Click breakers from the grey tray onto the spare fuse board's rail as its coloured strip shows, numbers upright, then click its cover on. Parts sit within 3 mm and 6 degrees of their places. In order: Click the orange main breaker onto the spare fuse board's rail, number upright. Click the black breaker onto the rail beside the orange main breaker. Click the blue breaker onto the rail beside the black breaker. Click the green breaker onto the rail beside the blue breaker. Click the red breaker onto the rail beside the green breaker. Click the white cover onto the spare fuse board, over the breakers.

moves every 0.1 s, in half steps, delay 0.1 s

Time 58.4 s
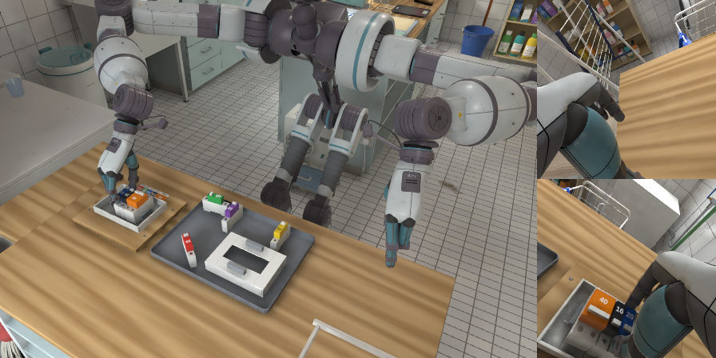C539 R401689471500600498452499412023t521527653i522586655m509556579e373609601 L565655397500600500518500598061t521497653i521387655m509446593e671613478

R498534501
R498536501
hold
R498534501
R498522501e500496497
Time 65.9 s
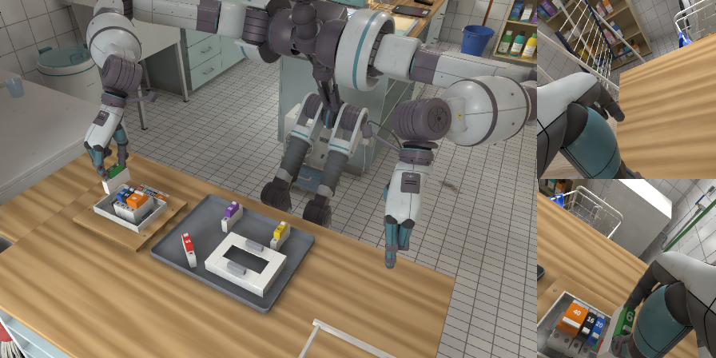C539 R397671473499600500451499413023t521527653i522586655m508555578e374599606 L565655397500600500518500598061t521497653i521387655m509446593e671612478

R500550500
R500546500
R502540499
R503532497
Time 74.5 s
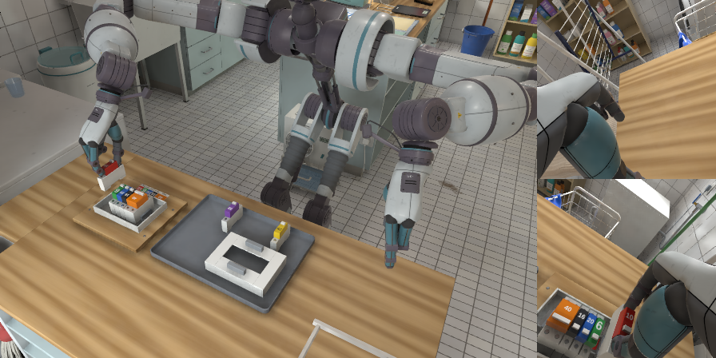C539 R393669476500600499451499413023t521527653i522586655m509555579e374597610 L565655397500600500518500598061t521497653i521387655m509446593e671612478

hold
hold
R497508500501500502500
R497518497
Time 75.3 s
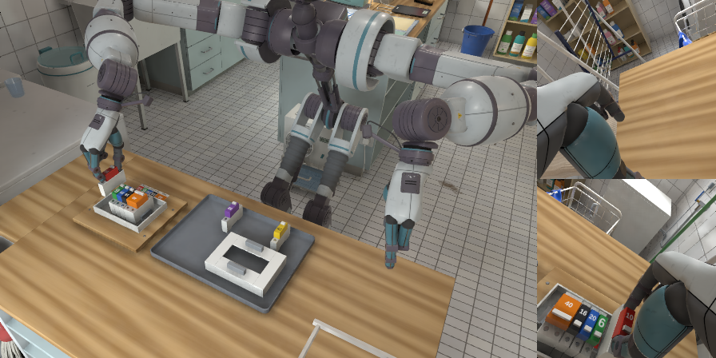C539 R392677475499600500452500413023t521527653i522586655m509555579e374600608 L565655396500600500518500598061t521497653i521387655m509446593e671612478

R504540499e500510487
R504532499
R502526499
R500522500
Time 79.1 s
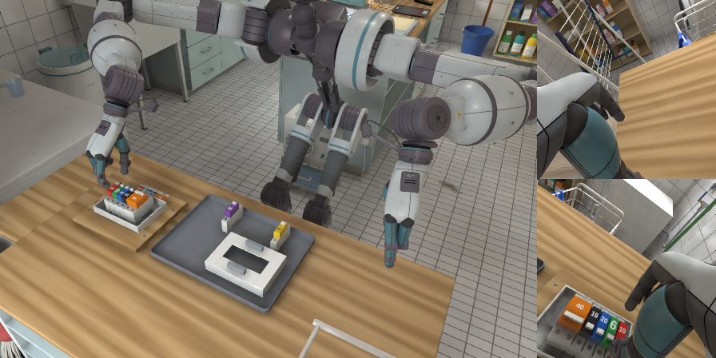C539 R401675471499600500451500413034t521520653i521594655m509554582e375597601 L565655397500600500518500598061t521497653i521387655m509446593e671612478

R614492437t500489500i500511500m500500508e522476396
R615500435t500489500i500511500m500500507e529482388
R615502438t500489500i500511500e531488391
R615502438t500489500i500511500m500500503e538486390
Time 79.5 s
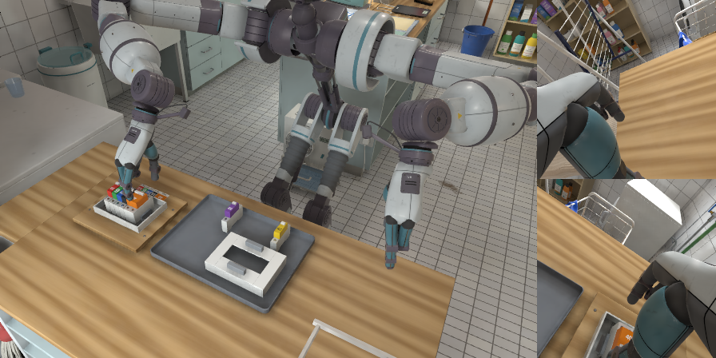C539 R422674459499600500451500413052t521508653i521607655m509554591e378593584 L565655396500600500518500598061t521497653i521387655m509446593e671612478

R617500437t500488500i500511500e546486389
R617500437t500488500i500511500e551492390
R615500438t500490499i500509499e557496393
R614500437t500495500e562496396
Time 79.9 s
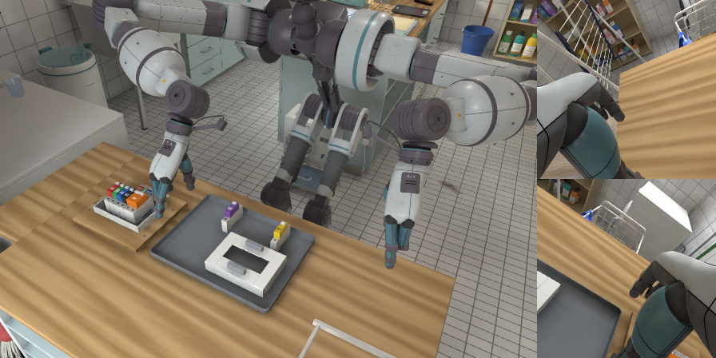C539 R449674445499600500451500413076t521492653i521623655m509554592e391591556 L565655396500600500518500598061t521497653i521387655m509446593e671612478

R615500438e570494397
R615498438499500498500e574498402
R613502439e580502405
R608518442e578514412
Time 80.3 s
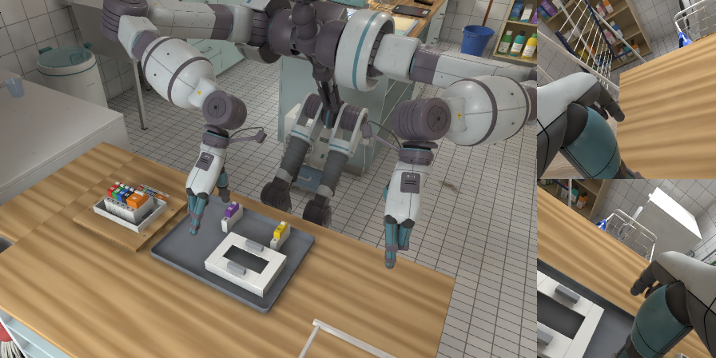C539 R473674432500600501451500413079t521490653i521625654m509554592e406590535 L565655397500600500518500598061t521497653i521387655m509446593e671612478

R597532448e573524421
R570540460e554530442
R542536475e535526463
R518524490e517512483
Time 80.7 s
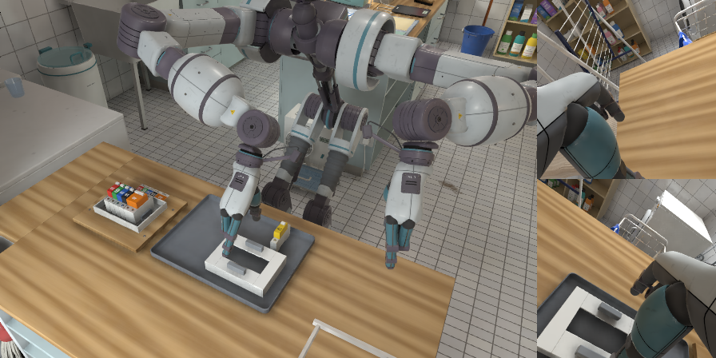C539 R488681423499600501451500413079t521490653i521625654m509554592e417594523 L565655396500600500518500598061t521497653i521387655m509446593e671612478

Re505502496
hold
hold
R499524498
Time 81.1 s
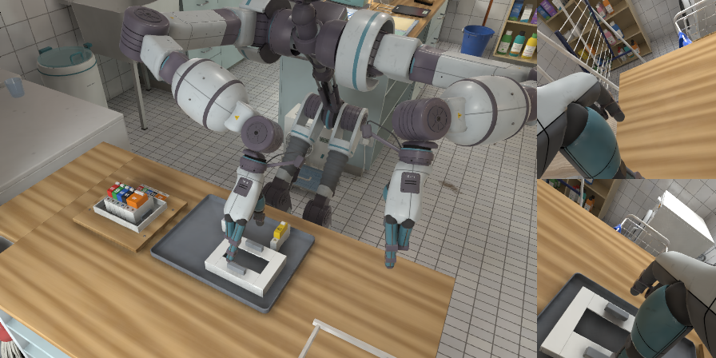C539 R489682423500600500451500413079t521490653i521625654m509554592e419596521 L565655397500600500518500598061t521497653i521387655m509446593e671612478

R499548496
R497558497
R499550498e501526494
R500538500497500500500e503516495
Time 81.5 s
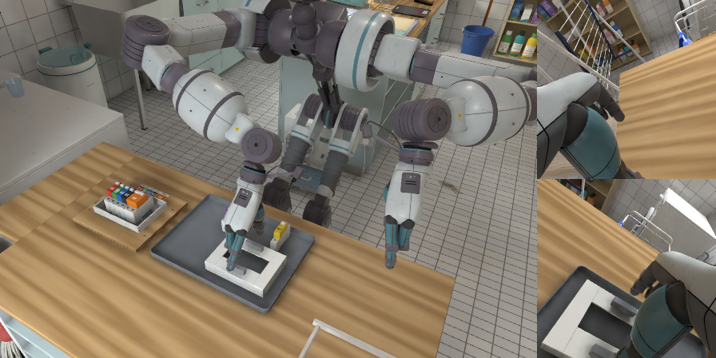C539 R489693422500600500451500413079t521490653i521625654m509554592e419602519 L565655396500600500518500598061t521497653i521387655m509446593e671612478

R501524502e500514497
R501512502e497510500
Re500504500 Le500502500
hold
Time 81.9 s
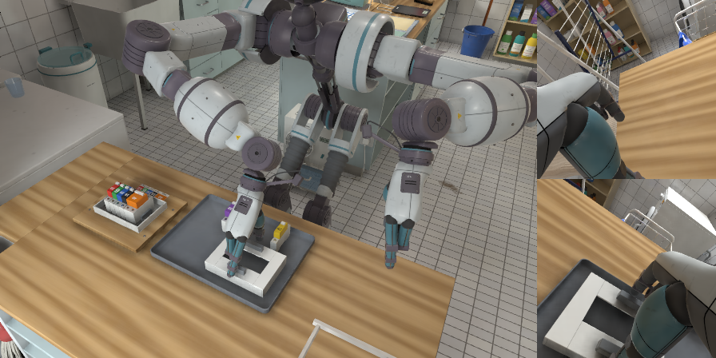C539 R489697423500600499451499413079t521490653i521625654m509554593e419604519 L565655397500600501518499598061t521497653i521387655m509446593e671614478

R500494497500500500500
R500506503t500502500i500496500
Rt500505500i500493500
Rt500509500i500490500
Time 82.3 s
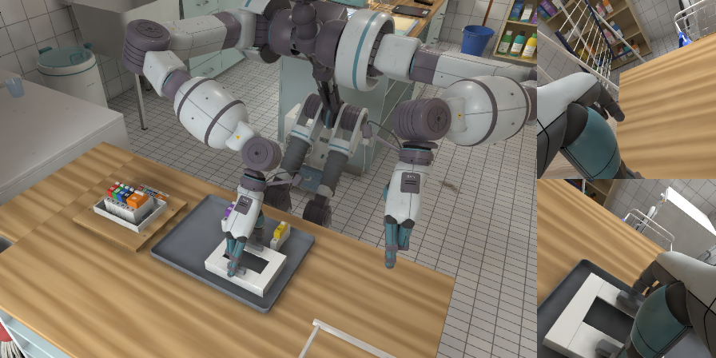C539 R489696422500600499451499413074t521493653i521620654m509554593e419604519 L565655397500600500518500598061t521497653i521387655m509446593e671612478

Rt500510500i500490500
R500500500t500511500i500490500
Rt500501500i500498500
Rt500506501i501492501m500500499
Rt500513502i501486502m500499496
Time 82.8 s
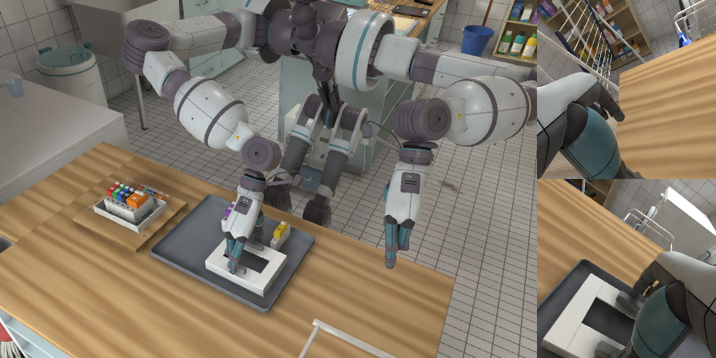C539 R489696422500600499451499413065t521499653i521614654m509554592e419604519 L565655397500600500518500598061t521497653i521387655m509446593e671612478

Rt500518501i501482501
Rm500500496
R500502500t501518501i502482500m500500496
Rm500500496
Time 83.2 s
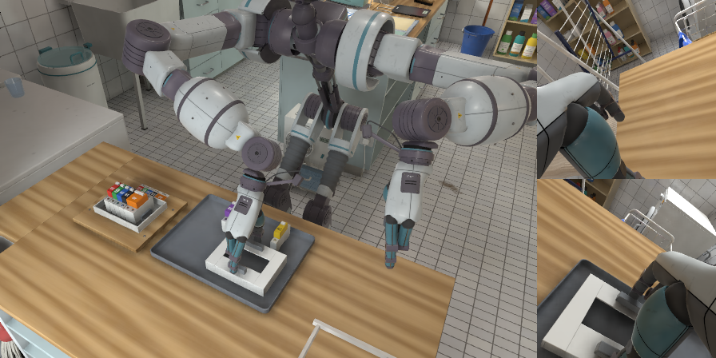C539 R489696422500600499451499413063t521500653i521612655m509554587e419604519 L565655397500600500518500598061t521497653i521387655m509446593e671612478

R500498500m500500496
R500478500
R500450500m500500496
R500414500e496450514
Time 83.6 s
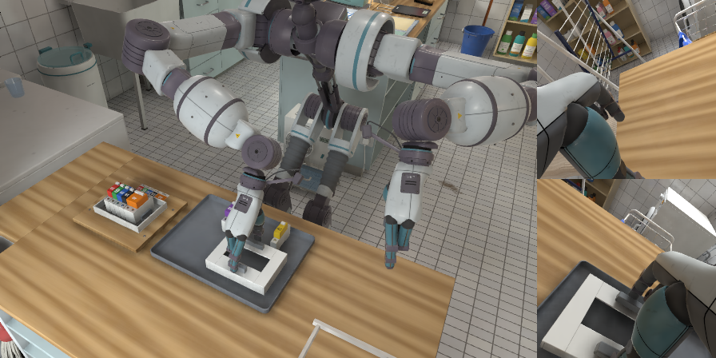C539 R489691422500600499451499413063t522500653i522612655m509554583e419602520 L565655396500600500518500598061t521497653i521387655m509446593e671612478

R495394504m500500497e494434521
R470396517m500501498e474440537
R439420536e449456558
R409456550e431476573
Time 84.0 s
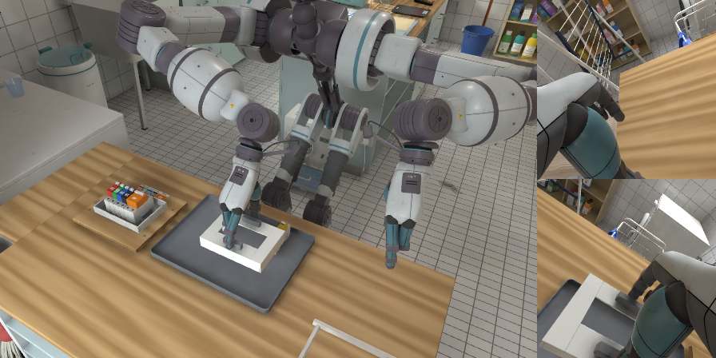C539 R483671425499600499451499413063t522500653i522612655m509555580e414590527 L565655396500600500518500598061t521497653i521387655m509446593e671612478

R391488560m500501499e421488587
R383500563e419500593
R383502566e421506599
R386500566e428502604
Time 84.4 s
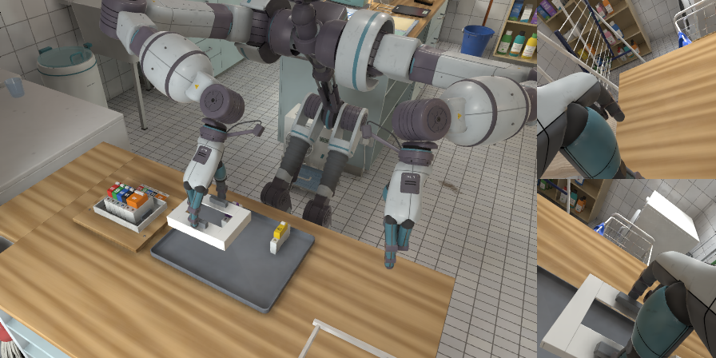C539 R460670438500600499451499413064t522500653i522612655m509556579e397589547 L565655396500600500518500598061t521497653i521387655m509446593e671612478

R385502565e433504608
R385500565503500500500e441508607
R383500563e448512606
R386502563e453512609
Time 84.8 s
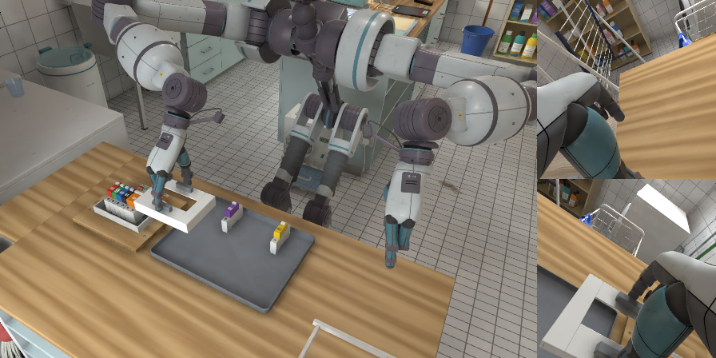C539 R436670452500600500452500413064t522500653i522612655m509556579e384591569 L565655397500600500518500598061t521497653i521387655m509446593e671612478

R386502563e457516614
R386500563e466516609
R385500565e472518610
R391500562e478518604
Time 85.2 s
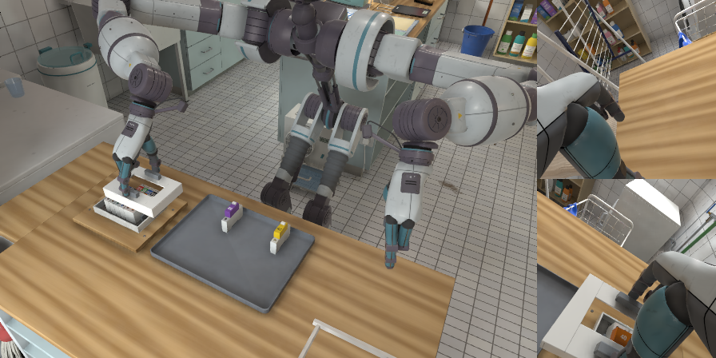C539 R412671465500600500452500412064t522500653i522612655m509556579e376594593 L565655397500600500518500598061t521497653i521387655m509446593e671613478

R398500556e485518591
R421500542e491514567
R448502528e494510546
R476500515
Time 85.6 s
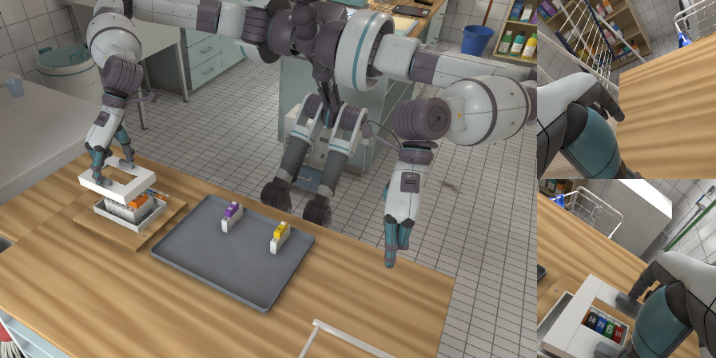C539 R396671474500600500452500413064t522500653i522612655m509556579e374597606 L565655397500600500518500598061t521497653i521387655m509446593e671613478

hold
hold
R502500499
R503500497
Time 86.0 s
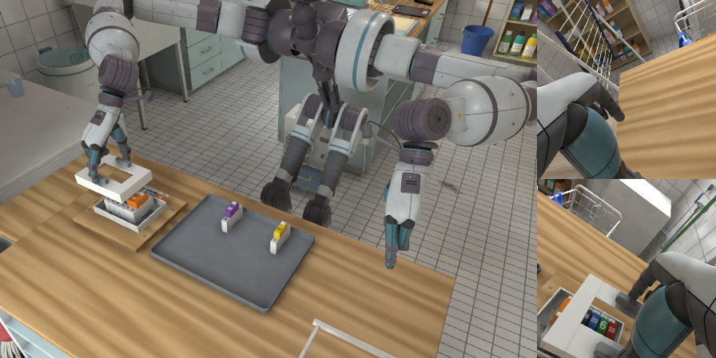C539 R394671475500600500451500413064t522500653i522612655m509556579e374598609 L565655396500600500518500598061t521497653i521387655m509446593e671612478

R516502492500498500500
R534504485498498501500t502519501i500483500
R546514480491500505500
R546526483484500508500e498512486
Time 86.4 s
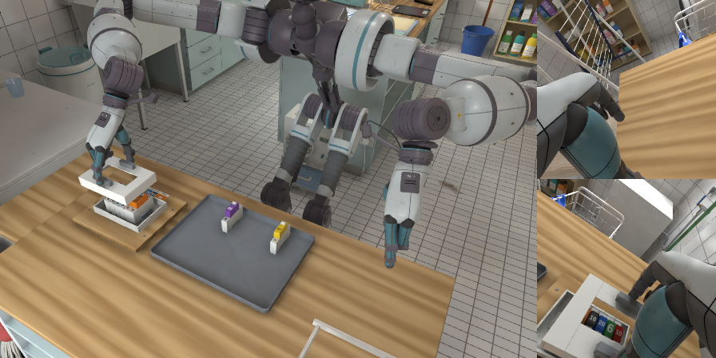C539 R400672472499600498452497412064t522500653i521612654m509556579e374598605 L565655397500600500518500598061t521497653i521387655m509446593e671612478

R529538491482500510500e496524495
R513544500484500508500e496532501
R503540500e495524504
R501530502
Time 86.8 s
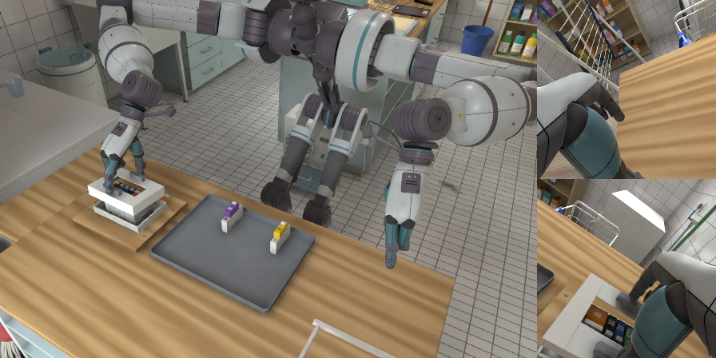C539 R404679471493599487452486413064t523500653i520612654m509556579e373602604 L565655397500600500518500598061t521497653i521387655m509446593e671612478

R499518498
R500508497t500519501
R497504497
R496504495
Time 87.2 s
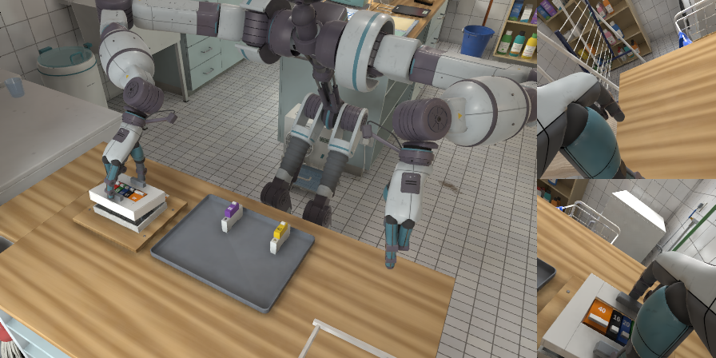C539 R403683470493599487452485413064t523500653i520612654m509556579e373605604 L565655396500600500518500598061t521497653i521387655m509446593e671613478

R495508494506500498500
R496512493512500493500t499518501i502483501
R496512493514500491500
R499514496514500491500
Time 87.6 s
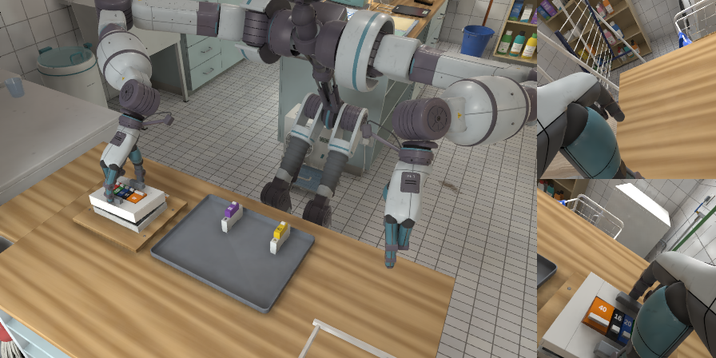C539 R403685470497600494452493412064t521500653i521612655m509556579e374604601 L565655397500600500518500598061t521497653i521387655m509446593e671613478

R499512498509500495500
R500508500506500498500
Re502492493
R500504500
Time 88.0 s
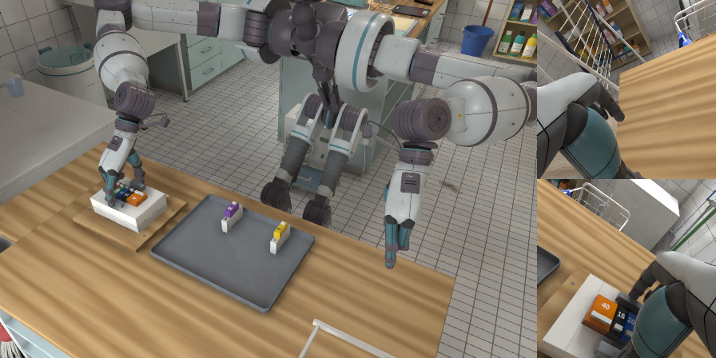C539 R403687470500600499452499412064t521499653i521612655m509556579e374603598 L565655397500600500518500598061t521497653i521387655m509446593e671613478

hold
hold
R500510500
R500516500
R500522500
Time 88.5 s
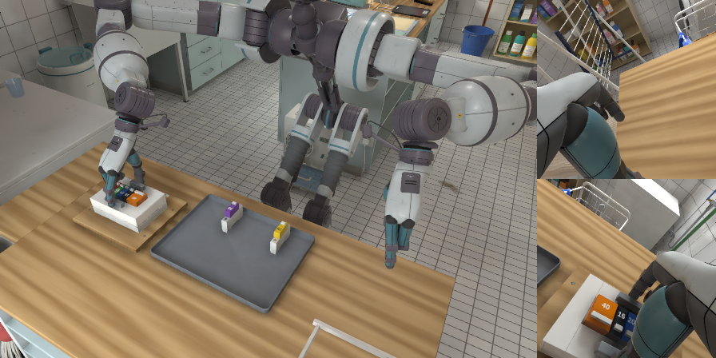C539 R403687469499600499452499412064t521499653i521612655m509556579e374603598 L565655397500600500518500598061t521497653i521387655m509446593e671612478

R498528501
R498530501
R498532501
R498532501
